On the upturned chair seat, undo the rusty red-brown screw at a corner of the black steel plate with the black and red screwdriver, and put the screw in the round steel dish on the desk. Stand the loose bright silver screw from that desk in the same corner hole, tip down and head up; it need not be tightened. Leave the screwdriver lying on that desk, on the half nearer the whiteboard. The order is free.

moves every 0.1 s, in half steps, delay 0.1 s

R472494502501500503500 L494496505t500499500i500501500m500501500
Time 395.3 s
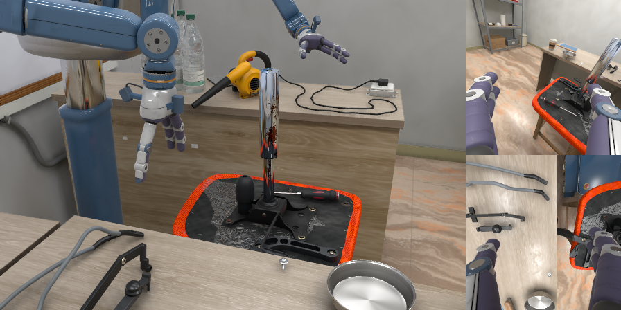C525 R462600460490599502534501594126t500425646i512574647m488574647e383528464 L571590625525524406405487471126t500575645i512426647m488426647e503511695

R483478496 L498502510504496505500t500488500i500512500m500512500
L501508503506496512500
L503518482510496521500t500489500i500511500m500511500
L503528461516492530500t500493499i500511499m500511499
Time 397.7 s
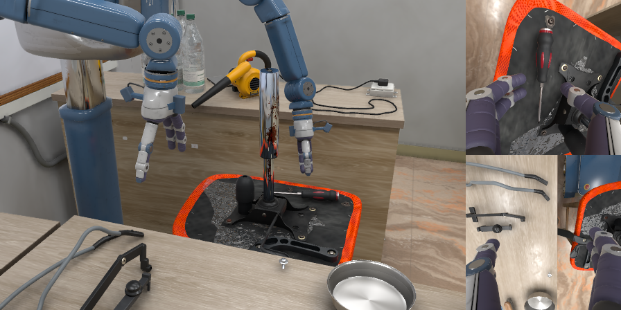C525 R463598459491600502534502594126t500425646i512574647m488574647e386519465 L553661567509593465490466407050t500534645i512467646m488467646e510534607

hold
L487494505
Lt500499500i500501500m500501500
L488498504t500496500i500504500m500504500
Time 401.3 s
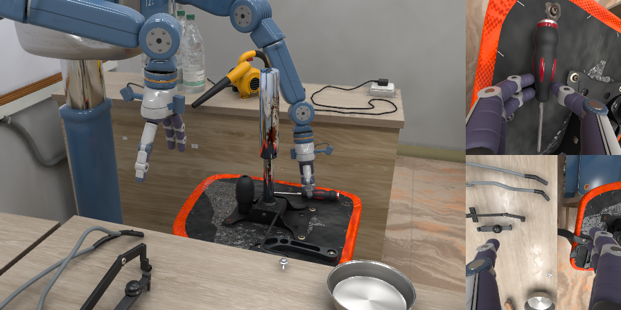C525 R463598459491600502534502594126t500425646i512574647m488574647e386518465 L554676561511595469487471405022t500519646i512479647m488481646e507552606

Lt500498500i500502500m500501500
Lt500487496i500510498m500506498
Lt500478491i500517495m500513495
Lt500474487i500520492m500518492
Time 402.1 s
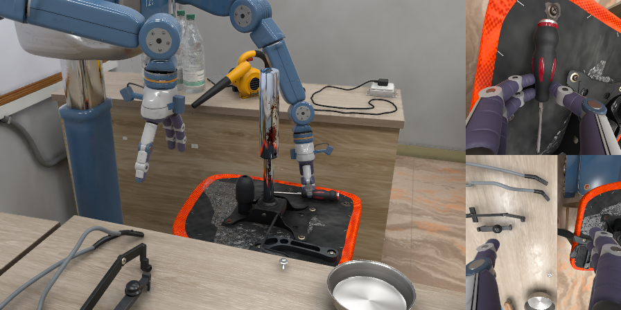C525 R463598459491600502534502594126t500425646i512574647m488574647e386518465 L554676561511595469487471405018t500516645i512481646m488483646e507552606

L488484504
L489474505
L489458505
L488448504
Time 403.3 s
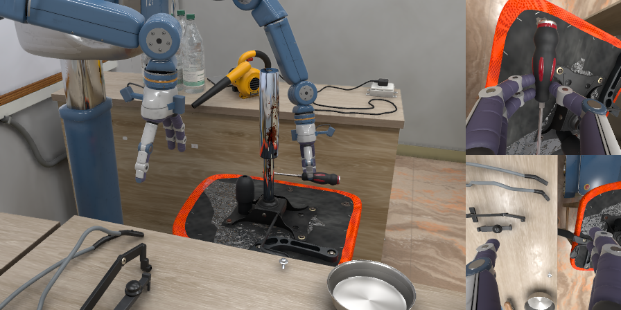C525 R463598459491600502534502594126t500425646i512574647m488574647e386518465 L554661561510595470487471405018t500516645i512481646m488483646e508535603

R469490503 L489488505
R470478501e539422507 L488476504e503514509
R470462501e540402508 L488458504e504498508
R469446503e538390509 L489444502e504482508
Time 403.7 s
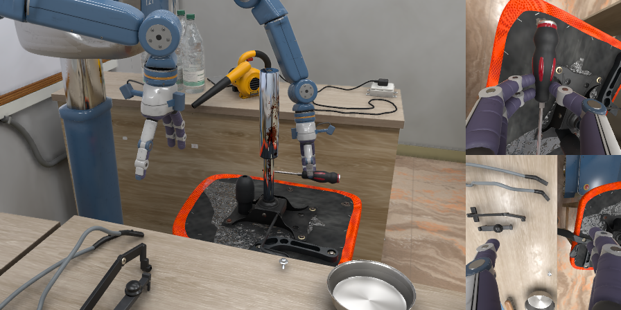C525 R463595459491600502533502594126t500425646i512574647m488574647e386516465 L554657561510595470487471405018t500516645i512481646m488483646e508532603

R468444504e538392509 L488442504e504482508
R468448504e538390509 L488446504e506486509
R467454502e540388508 L488452504e505490511
R468456500e542384510 L488454504e505494511
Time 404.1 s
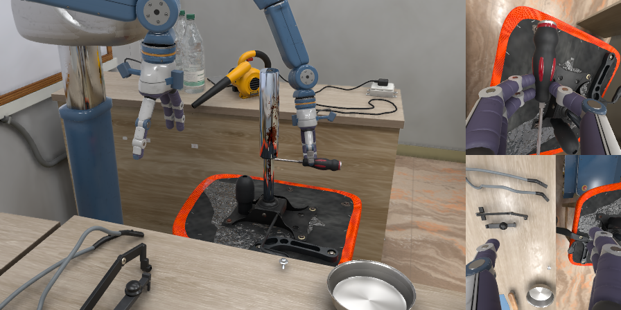C525 R463585459491600502534502594126t500425646i512574647m488574647e385508465 L554647561510595470487471405018t500516645i512481646m488483646e508522603

R467466502e545386509 L488464504e506504512
R469480503e545402509
hold
hold
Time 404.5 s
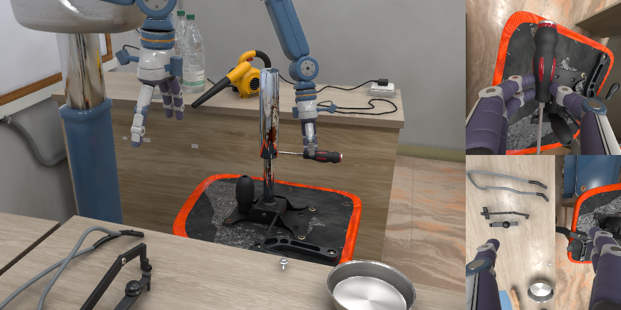C525 R463581459491600502534502594126t500425646i512574647m488574647e386502465 L554644561510595470487471405018t500516645i512481646m488483646e508518603

hold
hold
R472492502501494498500t500506500i500493500m500493500 L484488509497504498500
R477490501498484496500t500512500i500488500m500488500 L483486515495508497500
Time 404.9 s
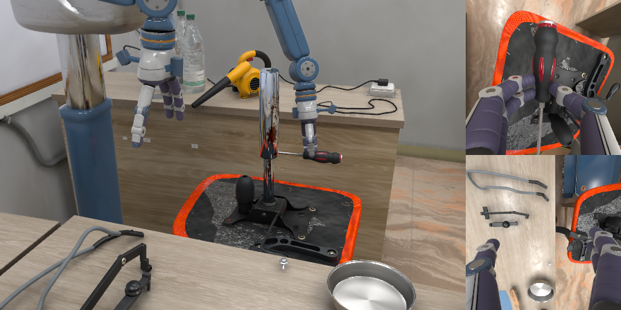C525 R464581459491600501532501595126t500426646i512572647m488572647e386502465 L554643562510595469487471405018t500516645i512481646m488483646e508517603

R487488501493472493500t500511500i500489500m500489500 L478480524492512494500
R494486501490460490500t500509499i500490499m500490499 L474476531490516490500
R504484501486448488500t500507500i500489500m500489500 L471470536488520489500
R510482502485440487500t500506500i500489500m500489500 L468468539487522486500t500477489i500521492m500520492
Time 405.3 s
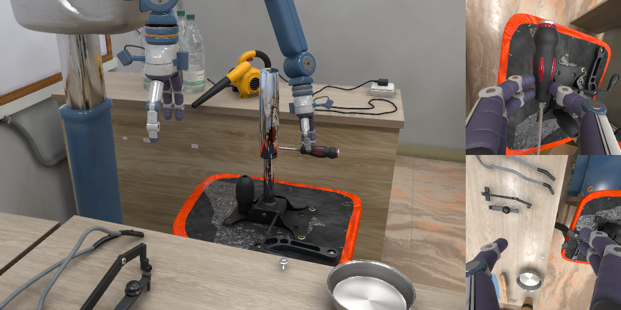C525 R469579458499600492506508600100t500440646i512557647m488557647e387498465 L552640566511592464475467409018t500516645i512481646m488483646e510512606

R514482505485436487500t500506500i500488500m500488500 L469468542486524485500
R516482509485434490500t500507500i500489500m500489500 L472470541485524483500
R516482511484436491500t500507500i500489500m500489500 L473470539487524484500
R517484517484436491500t500508500i500495500m500495500 L474468538489524485500
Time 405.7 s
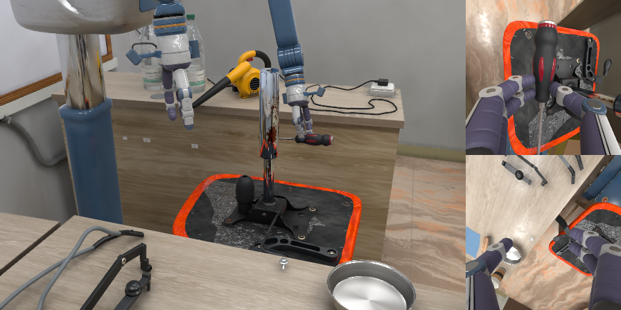C525 R476576459510598484467519592081t500447646i512545647m488545647e388493466 L549635573514588454459463417018t500516645i512481647m488483646e512506611

R518486520484436491500t500509500i500495500m500495500 L473468539489524485500
R517486521483436493500t500509500 L475470539489524485500
R515486525482436495500t500498500i500499500m500499500 L475472539489524485500
R516488530483436496500t500505499i500493499m500493499 L478470538489526485500
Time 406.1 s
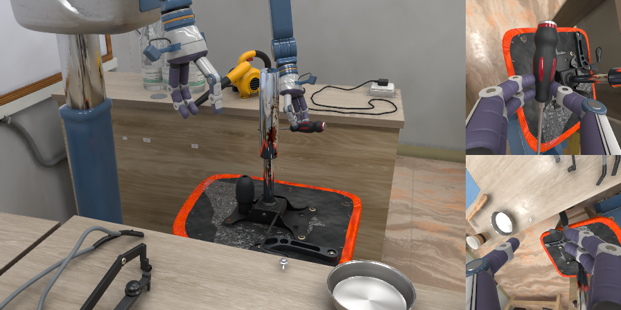C525 R486573464526594479427533560066t500456646i512539647m488539647e393484469 L545628582515582444440463429018t500516645i512481647m488483646e516500622

R515490535483434496500t500504500i500499500m500499500 L477470537489526485500
R514492536483436496500t500504500 L478470536489524485500
R510494541482436497500t500503500i500499500m500499500 L473472528489522485500
R509494543482434497500i500501500m500501500 L468472522489524485500
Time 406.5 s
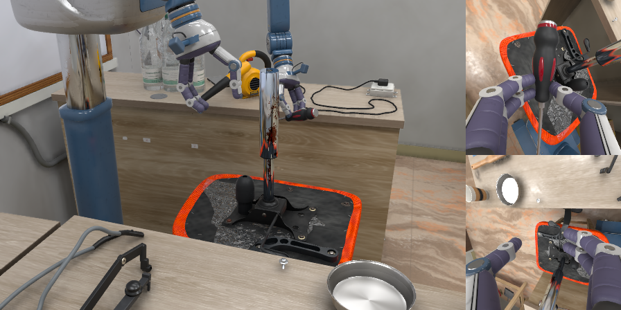C525 R493572472537591482410540516061t500459646i512537647m488537647e397477472 L542622588513576436424465444018t500516645i512481647m488483646e518497634

R506496548482436497500 L465472512487524486500
R505498549482436497500 L461474504489524488500
R504502551482434497500 L457474499490524486500
R505502549482436497500 L457474499489524485500
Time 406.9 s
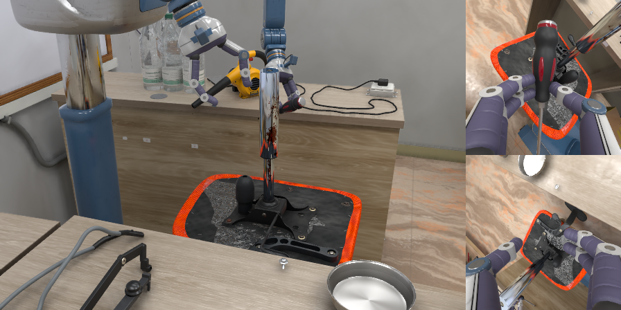C525 R498571483546588489415541468060t500461645i512538647m488538647e403470476 L534617589508569429413470461018t500516645i512481647m488483646e519495641

R503504548483436496500 L457474499489524485500
R504504551482436495500 L455474498489524485500
R502506550482436495500 L456476496489524485500
R499506550483436496500 L458476498487524486500
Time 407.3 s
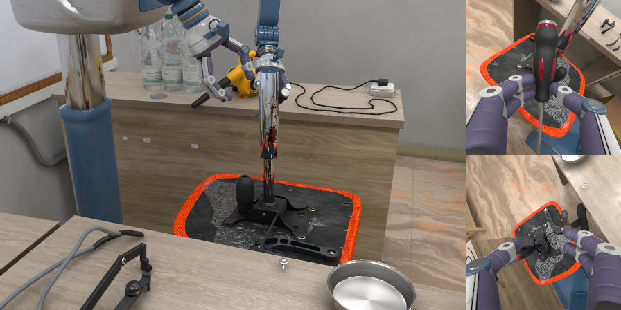C525 R501572492551586498436536432060t500461645i512538647m488538647e408466479 L527612589503564423406477477018t500516645i512481647m488483646e518494644

R499506550483436493500 L458474498487524486500
R499506550484438491500 L458474498490522486500
R493506546488448492500 L465480498491518489500
R488506535493462495500 L472486498493514493500
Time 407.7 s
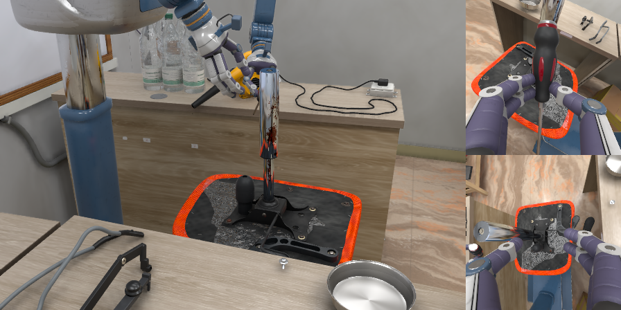C525 R503573504553584513479528406060t500461645i512538647m488538647e416461485 L519607588496557418401486495018t500516645i512481647m488483646e518492647

R487508530495468497500 L476490496495512494500
R489508529493466495500 L477488494495512494500
R488506538490456493500 L472488488493512493500
R485506550488446489500 L463488477494514491500
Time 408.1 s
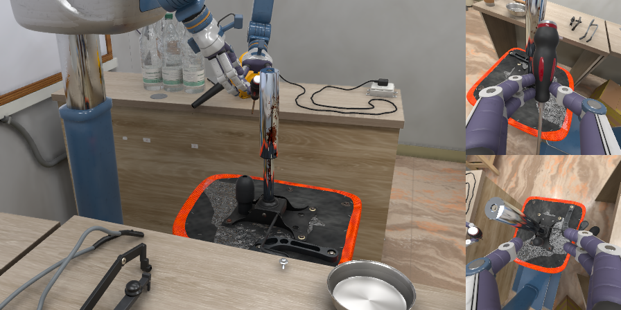C525 R502574512550584523506523403060t500461645i512538647m488538647e421460487 L514604586491554416401490505018t500516645i512481647m488483646e518492646

R482506558489438485500 L458490466494514491500
R478508563490434486500 L456490458494514491500
R471510563493434485500 L457492453493512493500
R467510562493436485500 L459492454493512493500
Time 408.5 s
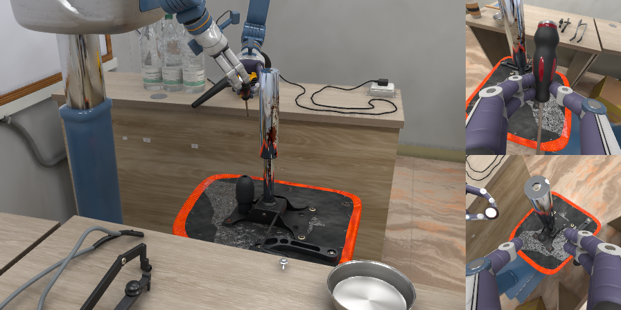C525 R498575525544581539551513415060t500461645i512538647m488538647e428457493 L506603577486552416401497515018t500516645i512481647m488483646e516491630

R464508563495436482500 L459492454493512493500
R458506564497434483500 L459492454493512493500
R458506556500440486500 L461492458493512493500
R464504545502450487500 L466492464495510494500
